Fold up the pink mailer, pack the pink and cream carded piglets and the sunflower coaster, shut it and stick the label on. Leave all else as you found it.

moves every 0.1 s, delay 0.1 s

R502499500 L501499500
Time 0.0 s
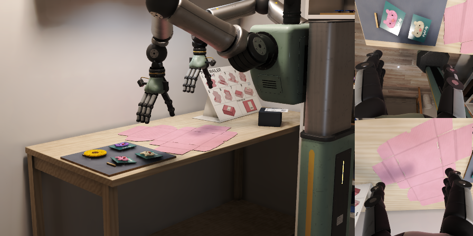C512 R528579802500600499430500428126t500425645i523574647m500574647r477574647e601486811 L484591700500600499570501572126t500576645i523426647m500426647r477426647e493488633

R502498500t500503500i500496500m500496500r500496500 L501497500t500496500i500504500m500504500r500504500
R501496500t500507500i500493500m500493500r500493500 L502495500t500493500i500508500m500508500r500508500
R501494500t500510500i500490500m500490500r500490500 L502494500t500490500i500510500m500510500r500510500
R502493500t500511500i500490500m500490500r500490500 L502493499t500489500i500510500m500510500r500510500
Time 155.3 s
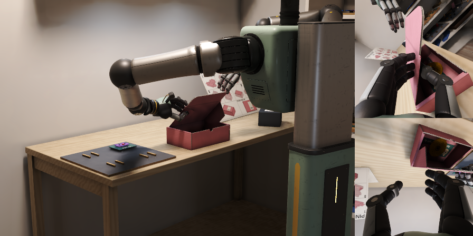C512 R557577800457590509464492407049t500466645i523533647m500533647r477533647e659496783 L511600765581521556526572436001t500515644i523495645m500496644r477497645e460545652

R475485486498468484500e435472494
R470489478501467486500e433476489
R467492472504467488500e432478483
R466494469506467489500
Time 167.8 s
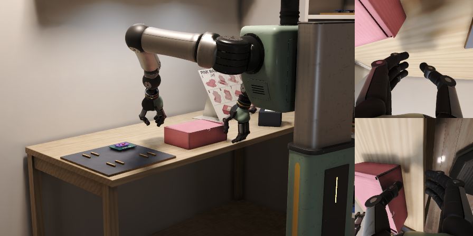C512 R562628772473592527565538435050t500465644i523532646m500533647r477533647e630517789 L476620788495586551405512471024t500522645i523480647m500481646r477480647e472520684

R490498520 L499503475
R490498521 L497500471e485507474
R489499524t500500501 L497500470
R487499525 L498501469
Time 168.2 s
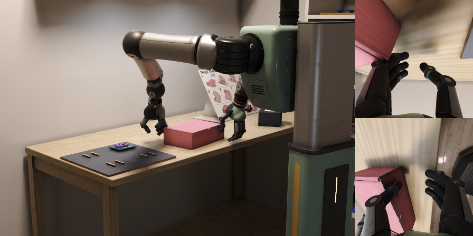C512 R558628780473592527565538435050t500465644i523532646m500533647r477533647e631518790 L476625780492585552405508471024t500522645i523481647m500481646r477480647e468524679

R484499526 L501500469i500499500
R482499525 L505501467
R480499523t500499500e486501498 L510500469
R479499522e482500497 L514500471
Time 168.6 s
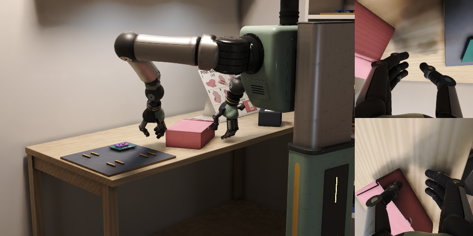C512 R551628791473592527565538435049t500466645i523532646m500533647r477533647e630519789 L476625767492585552405509471024t500522645i523480647m500481646r477480647e463524667

R478499521e482503497 L518500476
R478499518 L521500481i500499499
R480499515 L522499485
R483499511 L518499489
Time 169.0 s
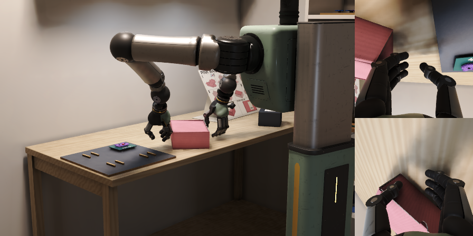C512 R540628800473592527565538435050t500466645i523532646m500533647r477533647e623519788 L483625756492585552405509471024t500522645i523480647m500481646r477480647e461524660

R491486508 L510485493
R501467506 L500462496i500500501e500479491
R504453506 L497444498e501470488
R502451507 L499441498e502470487
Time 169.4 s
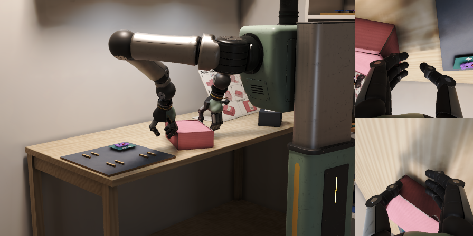C512 R536621805473592527565538435050t500465645i523532646m500533647r477533647e621517787 L487618754492585552405509472024t500522645i523479646m500481646r477480647e460520657

R498450508 L500455499e502479492
R498452509 L500480500e501491498
R498465506 Le501498503
R499484502
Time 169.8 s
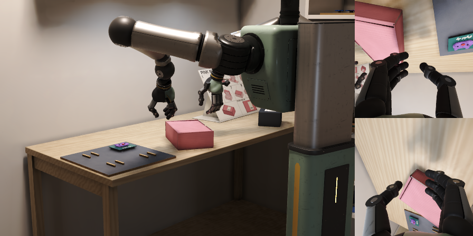C512 R536600808473592527565539435050t500465645i523532646m500533647r477533647e625505786 L487600753492585552405509472024t500522645i523480647m500481646r477480647e461511652

hold
hold
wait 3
R501500499
hold
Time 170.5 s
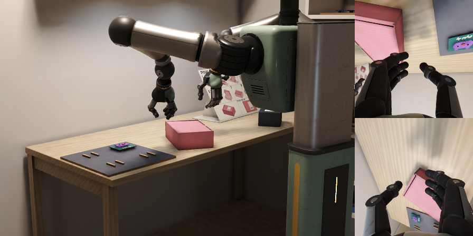C512 R535596809473592527565539435050t500465645i523532646m500533647r477533647e625503785 L487600753492585552405509471024t500522645i523480647m500481646r477480647e461511653

hold
R503499501500502502500t500501500
R514499507500510512500t500504500i500497500m500496500r500496500 L500499499
R526499513499519523500t500507500i500493500m500493500r500493500
R533499516498523528500t500510500i500490500m500490500r500490500
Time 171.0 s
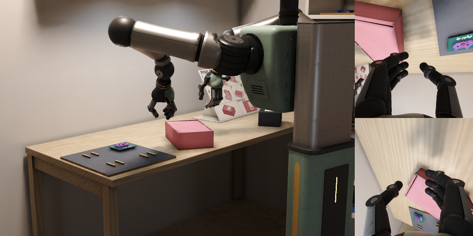C512 R537596810468590529558543431049t500466645i523532646m500533647r477532647e630505786 L486601753492585552405509471024t500522645i523480647m500481646r477480647e461511653

R533500516498523529500t500512500i500488500m500489500r500489500e566527503
R530500515499523529500t500502499i500499500m500499500r500499500e562528497
R529500514499523529500t500505499i500498500m500498500r500498500 L500499499500501500500
R528499513498522529500t500502500i500498500m500498500r500498500 L502499502500510505500
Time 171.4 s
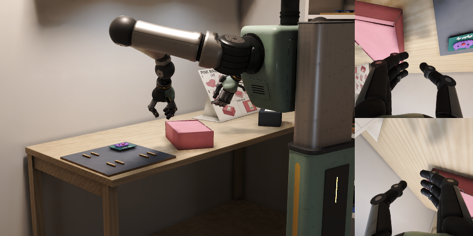C512 R550596818446573542510555417029t500476645i523522646m500522647r477522647e660516788 L487600753492585552405509471024t500522645i523480647m500481646r477480647e461511653

R529500513498523529500t500504500i500495500m500495500r500495500 L504499505500520510500
R531501512497523529500t500504500m500495500r500495500 L506499506499525512500
R531502510496522529500t500501500i500499500m500499500r500499500 L506499506499526512500
R530502508495521530500t500505498i500498499m500498499r500498499 L506498506500526512500e503494507
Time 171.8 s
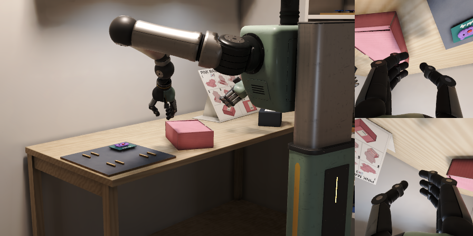C512 R563596825437547562453541422022t500479645i523519646m500519647r477519647e684532781 L488600756496585553400495500024t500522645i523480647m500481646r477480647e462510654

R530503506494520531500t500502500i500498500m500498500r500498500 L506498506500526512500
R530504504493519531500t500502500i500499500e505520495 L505498506499526513500
R531505503492518531500t500503500i500498500m500498500r500498500 L505499506499526513500
R530505502492517531500t500499501i500500501m500499500r500499500 L506499506500525512500
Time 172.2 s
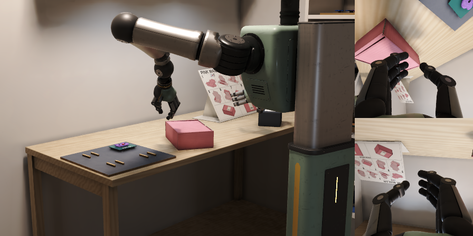C512 R575597828441530575423509436019t500481644i523517646m500518646r477517646e688539778 L491600758500585552408479534024t500522645i523480647m500481646r477480647e463508657

R530506500492517531500t500501500i500499500m500499500 L505499506500525512500
R531506499491516532500t500499501m500500501r500501500 L506498506499525512500e502501510
R533507499491515533500m500501500e500523494 L506498506499526512500
R535508501492515532500e504523491 L505499506499526512500
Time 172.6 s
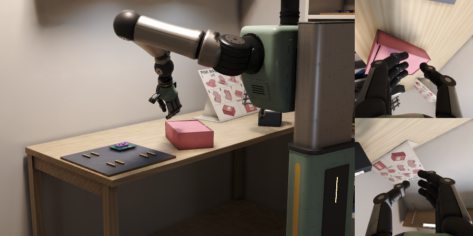C512 R589599829451517586416463460017t500482645i523517646m500517647r477516646e689547776 L493599761505586550433465566024t500522645i523480647m500481646r477480647e464507660

R539508503492515532500e508523487 L505498506500526513500
R543508506492515533500e511519485 L506498506500525512500
R548509508492515533500e515516482 L506498506499525512500
R552509511493515533500e517512480 L505498506499525513500
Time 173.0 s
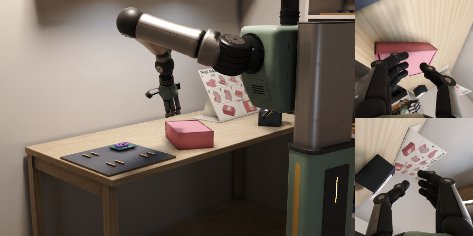C512 R607603832465509593439422485018t500481645i523517646m500517646r477517646e693556770 L496599764508588547470458585024t500522645i523480647m500481646r477480647e466504666

R556509514494516533500m500499500e518508480 L506498506500526513500
R557509516494516532500e516502483 L506498506500525512500
R554509515495515530500 L505499505499524511500e505502513
R534505509497509519500 L503499503499515507500e501507508
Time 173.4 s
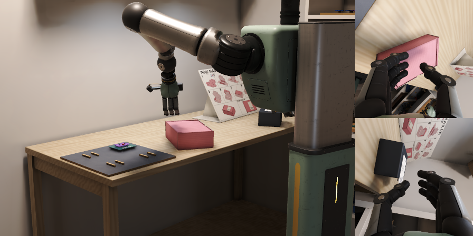C512 R634608839486508599487401506018t500481645i523517646m500517646r477517646e703557761 L498599768508590542517457589024t500522645i523480647m500481646r477480647e471500673

R511501502499503507500 L500500500500505502500
hold
hold
hold
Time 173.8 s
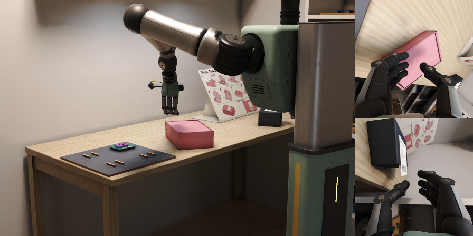C512 R640609841490508599499400508018t500481645i523517646m500517646r477517646e703557761 L499599769509591541526459587024t500522645i523480647m500481646r477480647e470501673

hold
hold
hold
R498498498 L499499498
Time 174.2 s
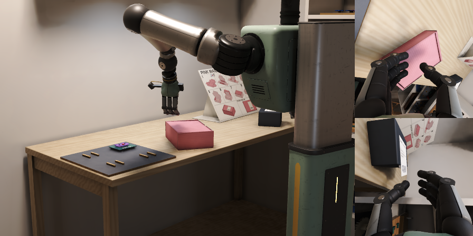C512 R640609841490508599499400508018t500481645i523517646m500517646r477517646e703557761 L499599769509591541526459587024t500522645i523480647m500481646r477480647e470501673

L499500498
L499500498
R499498499
hold
hold
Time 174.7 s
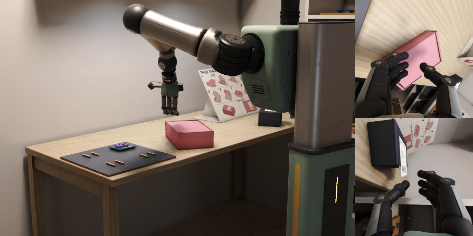C512 R639608841490508599499400508018t500481645i523517646m500517646r477517646e703557761 L499599768509591541526459587024t500522645i523480647m500481646r477480647e470501673

R500511506
R500522514500501500500
R499522520
R499516524
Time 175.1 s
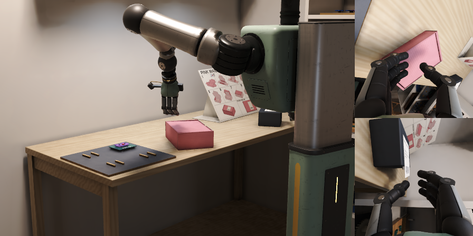C512 R639615845491508599499400508018t500481645i523517646m500517646r477517646e700561762 L499599768509591541526459587024t500522645i523480647m500481646r477480647e470501673

R499509523
R498502521
R499498520
R499498519
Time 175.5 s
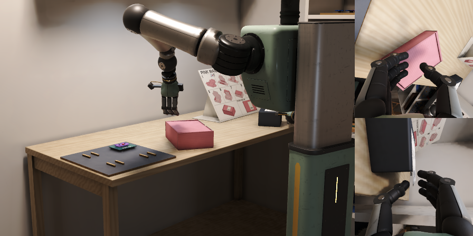C512 R638619855491508599499400508018t500481645i523517646m500517646r477517646e698563763 L499599769509591541526459587024t500522645i523480647m500481646r477480647e470501673

R499499511
hold
hold
hold
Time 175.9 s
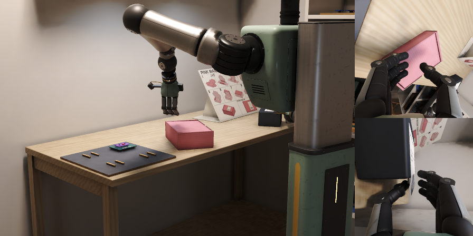C512 R638619860491508599499400508018t500481645i523517646m500517646r477517646e697563764 L499599769509591541526459587024t500522645i523480647m500481646r477480647e470501673

Rt500504500m500498500
hold
Rt500505500m500498500
Rt500505499m500498500
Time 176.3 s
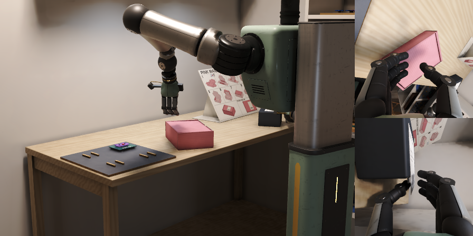C512 R638618860491508599499400508013t500484645i523517646m500515646r477517646e697563764 L499599768509591541526459587024t500522645i523480647m500481646r477480647e470501673

Rt500505499m500498500
Rt500505499m500497500
Rt500505499
Rm500497500
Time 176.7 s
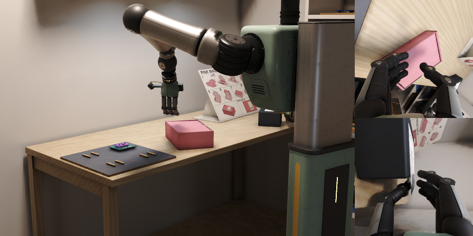C512 R638618860491508599499400508005t500490644i523517646m500512646r477517646e697563764 L499599768509591541526459587024t500522645i523480647m500481646r477480647e470501673

Rt500502500m500497500
Rm500497499
Rm500496499
Rm500496499
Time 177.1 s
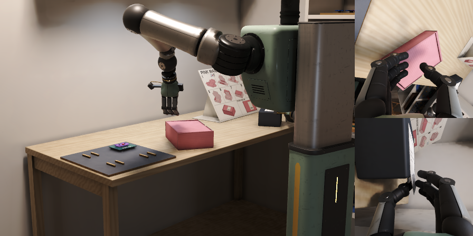C512 R638618860491508599499400508000t500492644i523517646m500510646r477517646e697563764 L499599768509591541526459587024t500522645i523480647m500481646r477480647e470501673

R500498499
R500496499m500497499
R500493499m500496499
R502490498
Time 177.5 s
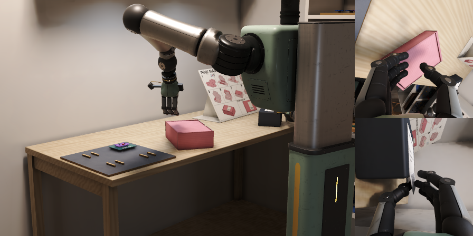C512 R638618860491508599499400508000t500491644i523517646m500508646r477517646e697563764 L499599768509591541526459587024t500522645i523480647m500481646r477480647e470501673

R503486498t500502499
R504482498t500503499m500496499
R504479497t500504499
R505475497t500505499m500496498
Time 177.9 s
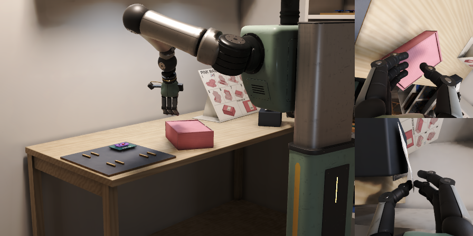C512 R640612860491508599499400508000t500491644i523517646m500506646r477517646e699559764 L499599768509591541526459587024t500522645i523480647m500481646r477480647e470501673

R501474495m500497498
R481480485501498499500
R460489474501495497500
R450493468501494496500e485516508
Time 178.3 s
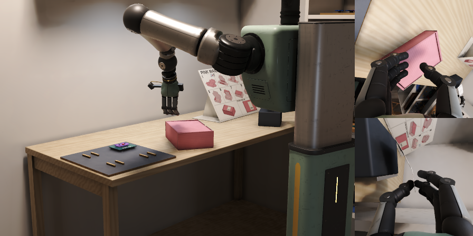C512 R635603855489508599498400508000t500493645i523517646m500508646r477517646e703554763 L499599768509591541526459587024t500522645i523480647m500481646r477480647e470501673

R450493467501494496500
R450493467501494496500
R450494467501493497500
R449494467502493497500e477535498
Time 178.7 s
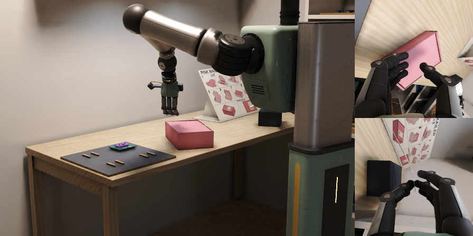C512 R613600841480508598491401507000t500493645i523517646m500508646r477517646e696562765 L498599768509591541526459587024t500522645i523480647m500481646r477480647e470502673

R449494467502494496500e477543490
R449494467501494496500e476548482
R449493467501493496500e474550475
R450494467502493496500e470551470
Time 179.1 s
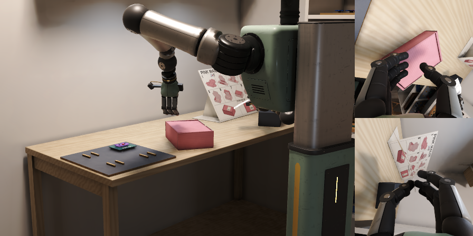C512 R591598827471508595485401504000t500493645i523517646m500508646r477517646e686579762 L498599768509591541526459587024t500522645i523480647m500481646r477480647e470501673

R450495467502493497500e465551464
R451496468501494497500e462542468
R451497467501494496500
R450498467502493496500e459523482
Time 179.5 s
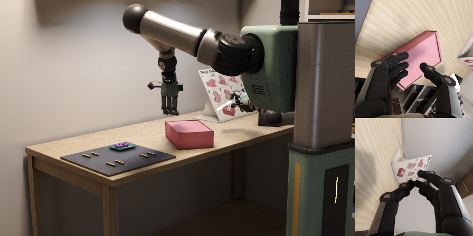C512 R570596813463508593480402501000t500493645i523517646m500508646r477517646e672600747 L498599768509591541526459587024t500522645i523480647m500481646r477480647e470502673

R449500467502493497500e459522477
R451502468501493497500
R451502467501493496500
R451502468501493496500
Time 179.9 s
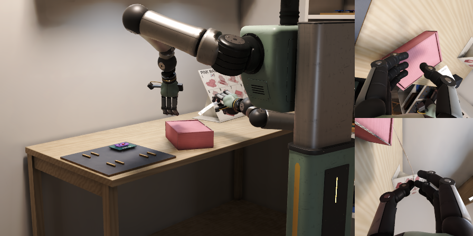C512 R548597799455509589475403497000t500493645i523517646m500508646r477517646e654609738 L498599768509591541526459587024t500522645i523480647m500481646r477480647e470501673

R450503467501494497500
R451503468501494497500e461503489
R456502470500494497500e465500492
R473501481500496498500
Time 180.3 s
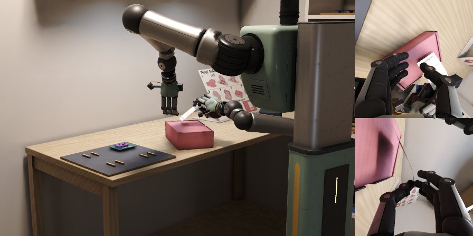C512 R524598784447510584469405492000t500493645i523517646m500508646r477517646e633612730 L498599768509591541526458587024t500522645i523480647m500481646r477480647e470501673

R491500493500498499500
hold
hold
hold
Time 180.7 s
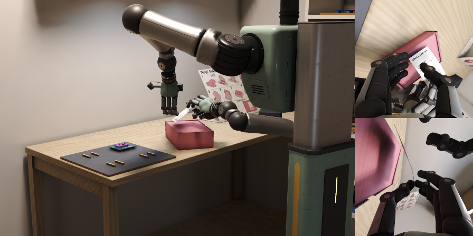C512 R521598782445511583469405492000t500493645i523517646m500508646r477517646e631612730 L498599768509591541526458587024t500522645i523480647m500481646r477480647e470501673

hold
R503500500
hold
hold
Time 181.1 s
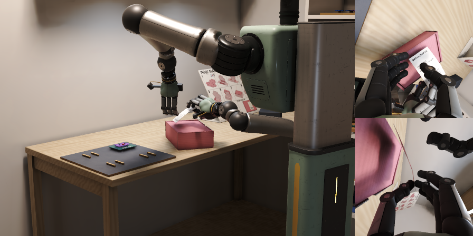C512 R522599782445511583469405492000t500493645i523517646m500508646r477517646e632612730 L498599768509591541526458587024t500522645i523480647m500481646r477480647e470501673

R502499500
hold
L501499500
R502504500501500495500 L501501511
R502510501502499489500 L501505526500500501500
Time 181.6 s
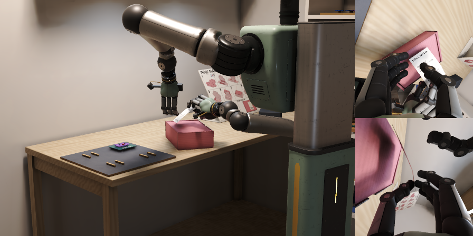C512 R522599782445511583469405492000t500493645i523517646m500508646r477517646e632612730 L498599768509591541526458587024t500522645i523480647m500481646r477480647e470501673

R503513502503499486500 L502508534
R503513502503499486500 L504510533
R502511500503499488500 L509515526
R502508499502500490500 L514520516
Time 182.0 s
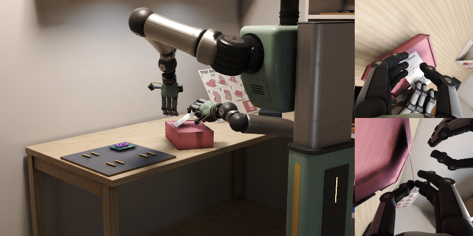C512 R523605783447518583450414487000t500493645i523517646m500508646r477517646e631612730 L499604783508591540526459587024t500522645i523480647m500481646r477480647e477506687

R502507499502500492500 L512520508
R502506500502500493500e498501497 L508516503
R502504500501500495500e499501496 L503513500
R501501499e499500498 L502511499
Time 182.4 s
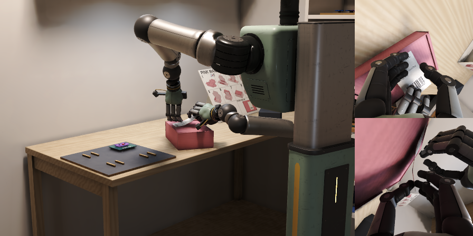C512 R523608783450522583440421484000t500493645i523517646m500508646r477517646e631612729 L503612786508591540526459587024t500522645i523480647m500481646r477480647e478511692

L501509499
L501508499
L501506499
Lm500498501r500497501
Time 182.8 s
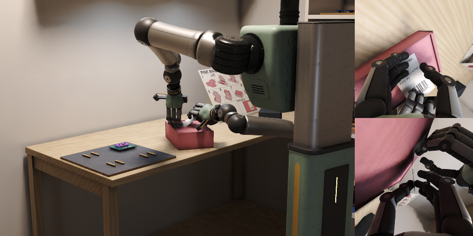C512 R523608783450522583439422485000t500493645i523517646m500508646r477517646e630612729 L503615786508591541526459587022t500522645i523481646m500482646r477482646e478513692

Lm500497501
Li500498501r500496502
Rt500499500m500499500 Li500497501m500496502r500495502
Lm500495502
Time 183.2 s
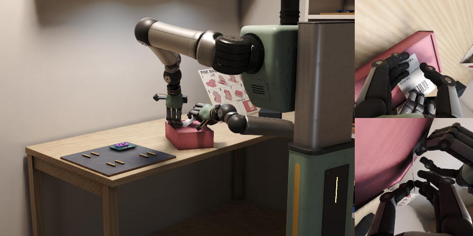C512 R523608783450522584440422485000t500493645i523517646m500508646r477517646e630612729 L503615786508591541526459587022t500522645i523482646m500482646r477483646e478513692

R500498500t500499500m500501500 Li500496501r500494502
R501497500i500501500r500501500 Lm500495502r500494502
R501497501i500502500m500501500r500502500 Lm500494502r500493502
Rt500499500m500502500 Li500496501
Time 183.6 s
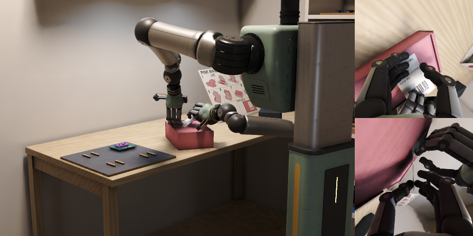C512 R523608783450523583439422485000t500491645i523517646m500508646r477518646e630612729 L503615786508591541526459587022t500522645i523481646m500482646r477482646e478513692

Rt500497500i500503500m500503500r500503500 Lm500494502r500493503
Rt500491500i500506500m500508500r500506500 Lm500494502r500492503
R501498500t500483499i500509500m500511500r500509500 Lm500494502
Rt500480499i500510500m500512500r500510500 Lm500493502
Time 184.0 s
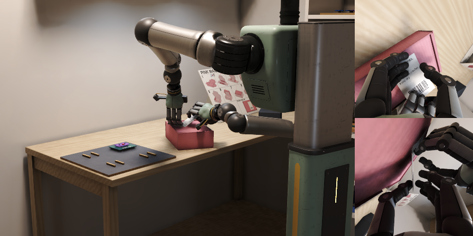C512 R523608783450522583439422485009t500487645i523521646m500513646r477522646e630612729 L503615786508591541526459587023t500522645i523480646m500481646r477482646e478513692

Rt500481498i500507500r500506500 Lr500492503
Rt500486499i500503500m500505501 Lr500491502
R504499501i500499500r500499500
R505499501t500495500r500498500 Lm500493502r500491502
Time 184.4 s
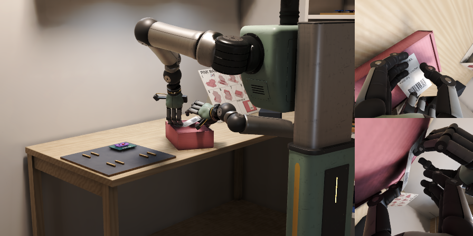C512 R523607783449522583440422484037t500468644i523529646m500523646r477529647e630612729 L503615786509591541526458587024t500522645i523480646m500480646r477481646e478513692

R506500501t500499500i500497500r500497500
Rt500501501i500497500r500497500 Li500498501
Rt500502501i500497500r500497500 Lr500491503
Rt500503501r500497500
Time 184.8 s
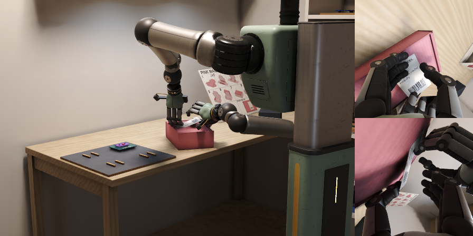C512 R524608783449522583440422484039t500468644i523526646m500524647r477527647e631612729 L504615786509591541526458587024t500522645i523480646m500480646r477481646e478513692

Rt500503501 Lm500493503r500490503
Rt500504500i500499500
R502499501t500503500
R503500500t500503500 Li500499501
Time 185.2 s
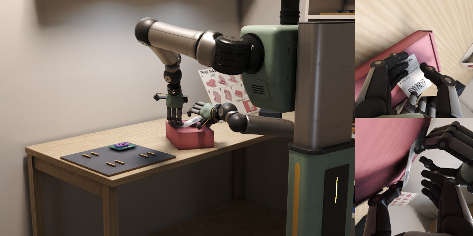C512 R524607783450522584440422485035t500471645i523525646m500524647r477524646e631612729 L504614786508591541526458587024t500522645i523479647m500480647r477481647e478513692

R502500500 Lm500493502
hold
hold
hold
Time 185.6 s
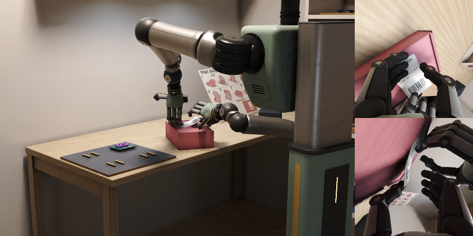C512 R525607784450522584440422485032t500474645i523524646m500524647r477524646e632612729 L504614786508591541526458587024t500522645i523479647m500480647r477480647e479513692

Li500499500r500490502
hold
hold
R499500499 Lm500492502
hold
